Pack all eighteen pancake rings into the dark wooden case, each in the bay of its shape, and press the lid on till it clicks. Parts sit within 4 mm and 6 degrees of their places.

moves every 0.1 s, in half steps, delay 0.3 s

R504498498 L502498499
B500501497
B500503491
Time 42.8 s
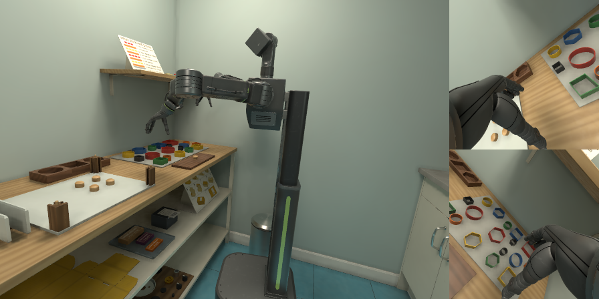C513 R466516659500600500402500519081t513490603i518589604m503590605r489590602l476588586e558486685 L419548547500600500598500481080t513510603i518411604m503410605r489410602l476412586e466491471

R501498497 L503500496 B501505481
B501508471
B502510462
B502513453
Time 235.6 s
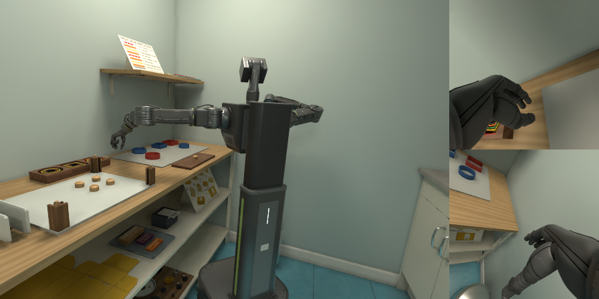C513 R560545669500600500456500590081t513490603i518589604m503590605r489590602l476588586e643517628 L349582595499600500600501505015t512475605i520447605m505447606r491466556l482467550e409528529

L504498500 B500500458
B500500446
B500500436
B500500428
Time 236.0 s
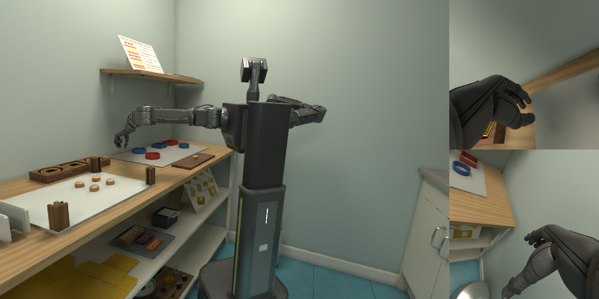C513 R569545667500600500463500593081t513490603i518589604m503590605r489590602l476588586e649517621 L353582609499600500600501498015t512475605i520447605m505447606r491466556l482467550e408528539

B500500423
L501498497 B500500420
B499500420
B499500422
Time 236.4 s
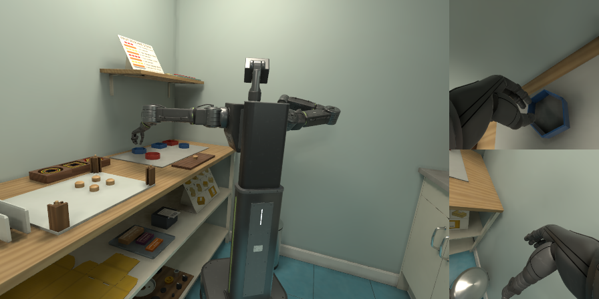C513 R596545657500600500485500599081t513490603i518589604m503590605r489590602l476588586e661517598 L372582649499600500597501475015t512475605i520447605m505447606r491466556l482467550e409528565

B500500427
B500500434
B500500443
B500500454
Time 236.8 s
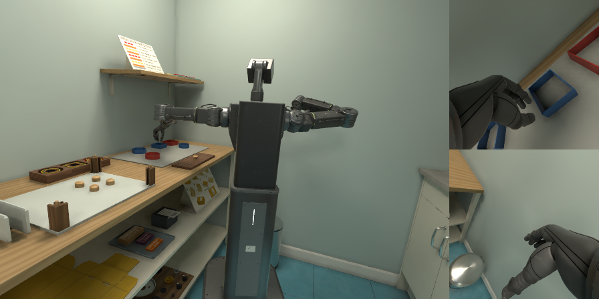C513 R619545642500600500507500600081t513490603i518589604m503590605r489590602l476588586e670517570 L399582683499600500589501455015t512475605i520447605m505447606r491466556l482467550e417528593

B500500466
B500500480
hold
hold
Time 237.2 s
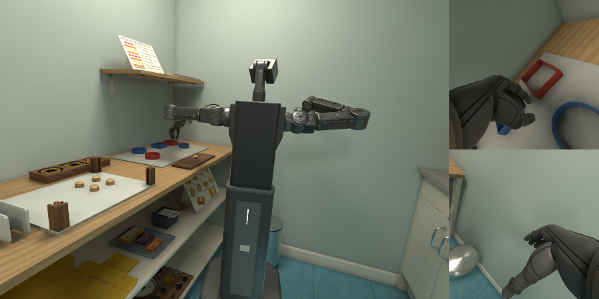C513 R629545633500600500518500598081t513490603i518589604m503590605r489590602l476588586e672517551 L415582698499600500584501445015t512475605i520447605m505447606r491466556l482467550e424528610

hold
hold
hold
L481498530500490500500
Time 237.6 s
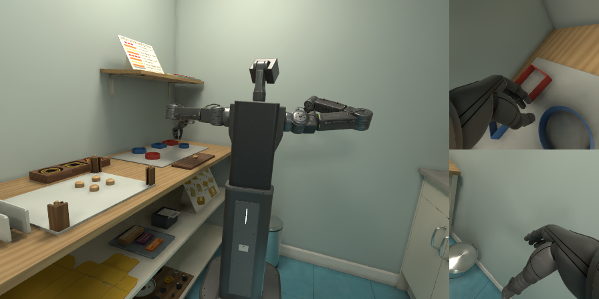C513 R630545632500600500519500598081t513490603i518589604m503590605r489590602l476588586e672517550 L417582700499600500583501444015t512475605i520447605m505447606r491466556l482467550e425528611

L463504561500482500500
L453520581500476500500
L458534577501478502500
L472530552501484502500
hold
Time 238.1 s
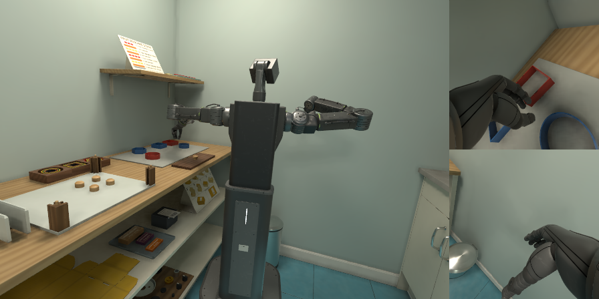C513 R630545632500600500519500598081t513490603i518589604m503590605r489590602l476588586e672517550 L412583707500600500587500450015t512475605i520447605m505447606r491466556l482467550e431529620

hold
hold
hold
hold
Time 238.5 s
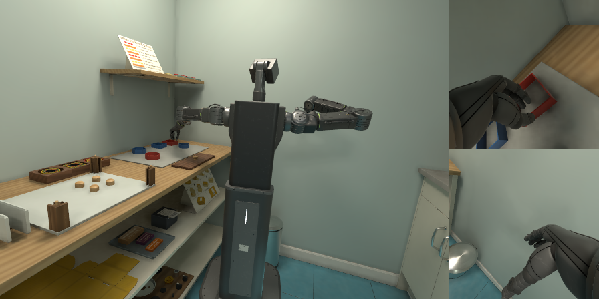C513 R630545632500600500519500598081t513490603i518589604m503590605r489590602l476588586e672517550 L409587714499600500590500456015t512475605i520447605m505447606r491466556l482467550e439531628

hold
L501512497
L499524498
L499532498
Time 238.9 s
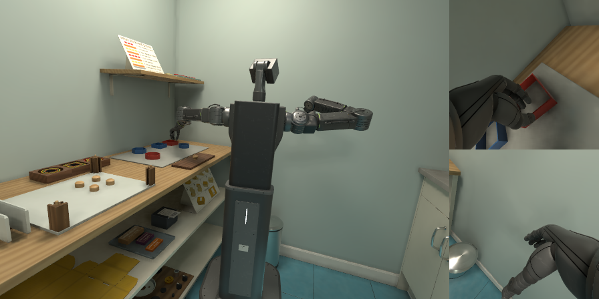C513 R630545632500600500519500598081t513490603i518589604m503590605r489590602l476588586e672517550 L409587714499600500590501457015t512475605i520447605m505447606r491466556l482467550e439531628

L500530500
L502518499
hold
hold
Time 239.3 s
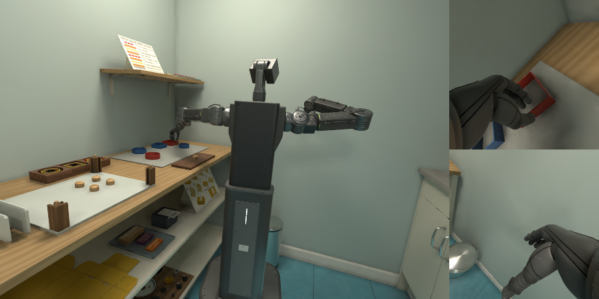C513 R630545632500600500519500598081t513490603i518589604m503590605r489590602l476588586e672517550 L409591714499600500590501457015t512475605i520447605m505447606r491466556l482467550e440533629

hold
Lt500496500i500503500m500503500
Lt500494500i500506500m500506500
Lt500494500
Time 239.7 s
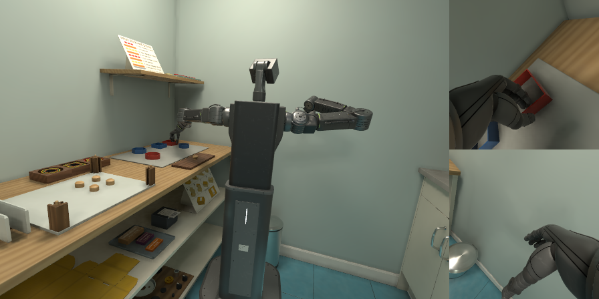C513 R630545632500600500519500598081t513490603i518589604m503590605r489590602l476588586e672517550 L409593714499600500590501457015t512475605i520447605m505447606r491466556l482467550e440534629

Lt500494500i499506500m500506500
Lt500494500i499506500m500506500
Lt500494500i500506500m500506500
Lt501490496i499506497m500505497r500500499
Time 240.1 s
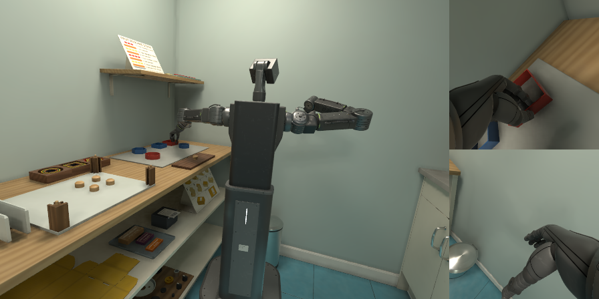C513 R630545632500600500519500598081t513490603i518589604m503590605r489590602l476588586e672517550 L409593714499600500590501457004t512469605i520453606m505453606r491466556l482467550e440534629

Lt503477489i497511494m499510493r500500497l500500498
Lt505466479i495515491m498515489l501500498
Li496516492
Lm498516491r500500498l501499498
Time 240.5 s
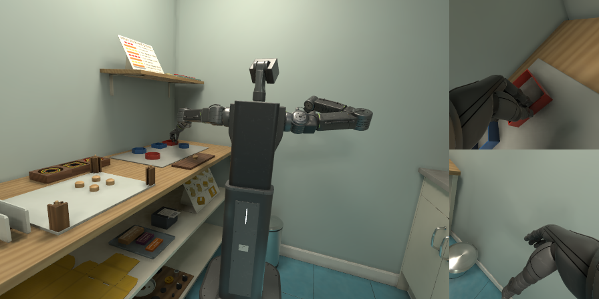C513 R630545632500600500519500598081t513490603i518589604m503590605r489590602l476588586e672517550 L409593714499600500590501457000t512465604i520456605m506456605r491466554l482467549e440534629

Li495516492m498516490r500500498
Lt505469481i496517491r500500498l500500498
L501492497r500500498l500500498
L501478497
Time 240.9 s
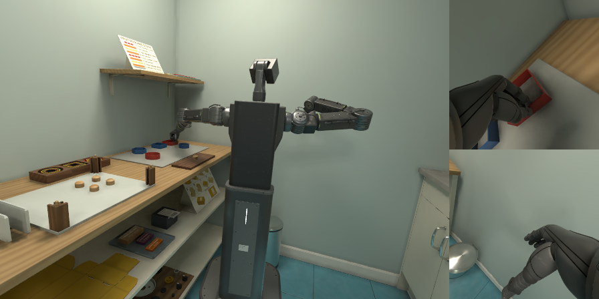C513 R630545632500600500519500598081t513490603i518589604m503590605r489590602l476588586e672517550 L409593714499600500590501456000t512464604i519456605m505455605r492466552l483467547e440534629

L501460497r500500498l500500498
L501440497
L502436486500504500500
L504444464500508500500i495516492r500499498l500499499
L506450428502516499500
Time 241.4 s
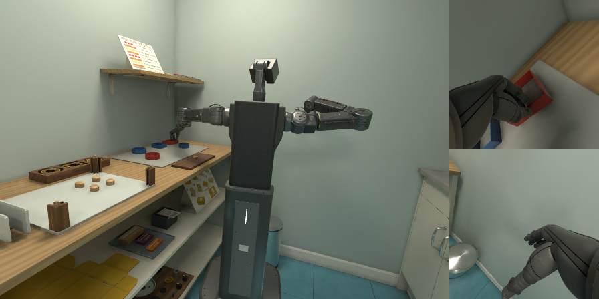C513 R630545632500600500519500598081t513490603i518589604m503590605r489590602l476588586e672517550 L409588714499600500590501457000t512464604i520456605m505455605r492466549l482467544e439532629

L511446387502526499500
L515438356502536499500
L518432339500540500500
L520440352499536498500
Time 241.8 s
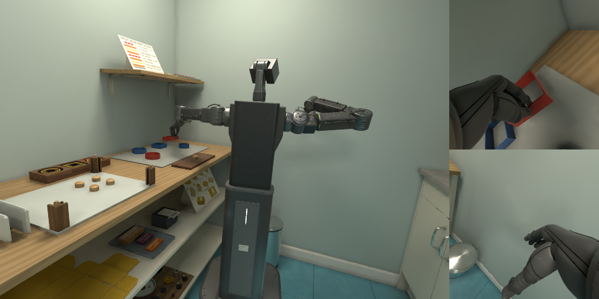C513 R630545632500600500519500598081t513490603i518589604m503590605r489590602l476588586e672517550 L409580708499600501588502452000t512464604i521456605m505455605r492466548l482466543e429528617

L515452383497528499500
L512470425497520499500
L505484462
hold
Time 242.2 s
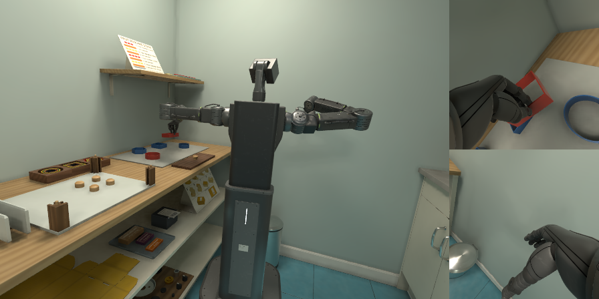C513 R630545631500600500519500598081t513490603i518589604m503590605r489590602l476588586e672517550 L412570684498600503576503435000t512464604i521456605m505455605r492465548l482466543e417526590

hold
L501498497499500498500
hold
hold
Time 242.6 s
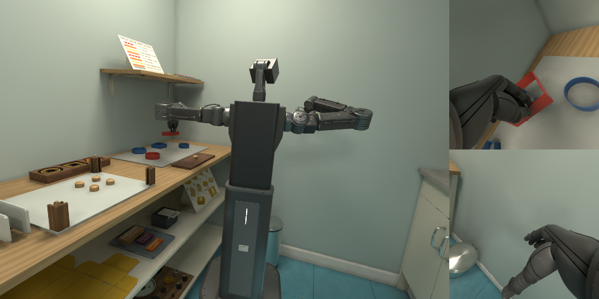C513 R630545632500600500519500598081t513490603i518589604m503590605r489590602l476588586e672517550 L413567677498600501571502430000t512464604i521456605m505455605r492465548l482466543e416525585

hold
Lt506469481i495517491r500499499l500499499 B497502507
B491505519
B484508534
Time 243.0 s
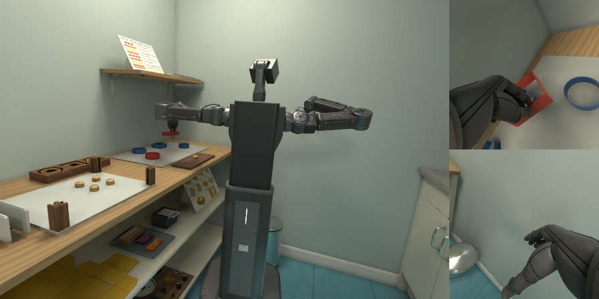C513 R630545632500600500519500598081t513490603i518589604m503590605r489590602l476588586e672517550 L413567677499600501571501430000t512464604i521456605m505455605r492465548l482466543e416525585

B477511547
B471514559
L497500495 B467515568
B464516574
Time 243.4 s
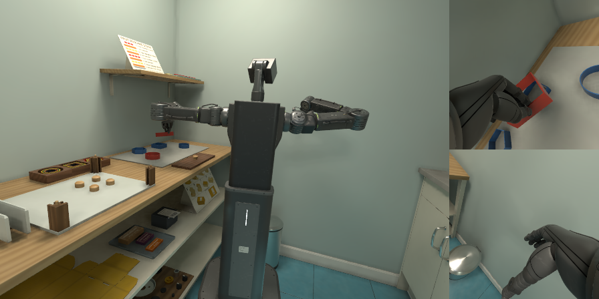C513 R616545634500600500509500600081t513490603i518589604m503590605r489590602l476588586e667517556 L395567657499600501578502438000t512464604i519456605m505455605r492465547l481465542e409525569

B462517578
B462518579
B463517577
B465516572
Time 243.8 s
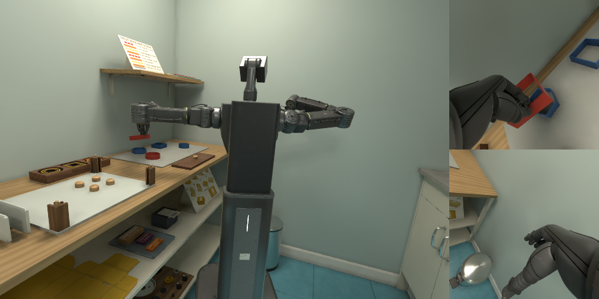C513 R590545635500600500490500600081t513490603i518589604m503590605r489590602l476588586e654517568 L369567616499600501589501453000t512464604i519456605m505455605r492465547l481465542e398525528

B469514564
B474512554
B480510542
B487507529
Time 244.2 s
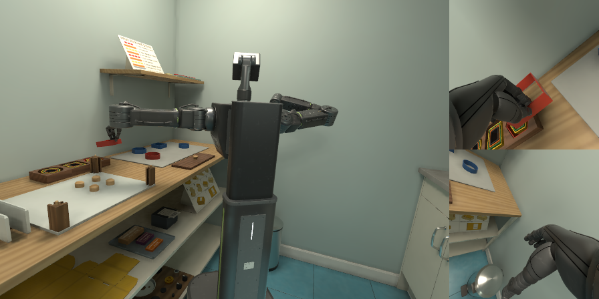C513 R561545630500600500470500595081t513490603i518589604m503590605r489590602l476588586e638517578 L349567566499600501596501473000t512464604i519456605m505455605r492465547l481465542e396525486

B494503514
hold
Lt506470482m499517489r500499500
hold
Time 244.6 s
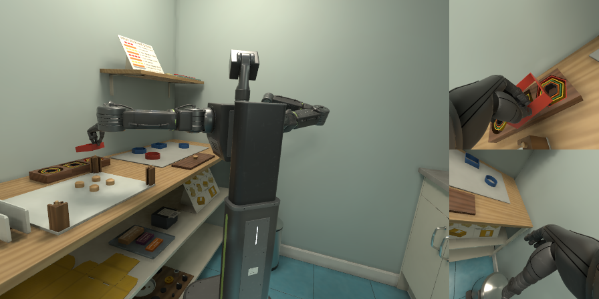C513 R550545626500600500461500592081t513490603i518589604m503590605r489590602l476588586e630517582 L344567543499600501598501482000t512464604i519456605m505455605r492465547l481465542e398525468

hold
hold
L469520464501510502500
L437544437501522502500
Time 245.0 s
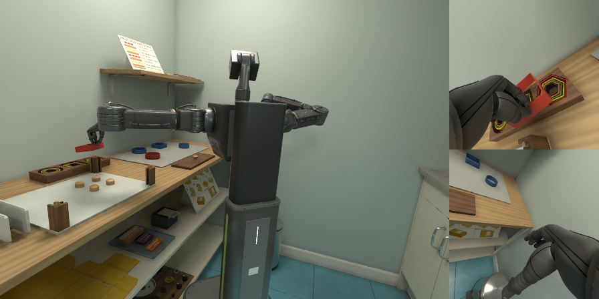C513 R550545626500600500461500592081t513490603i518589604m503590605r489590602l476588586e630517582 L345567544499600500598501481000t512464604i519456605m505456605r492464547l481465542e398525469

L419568418501526502500
L425576421501526502500
L450570445
L474556470
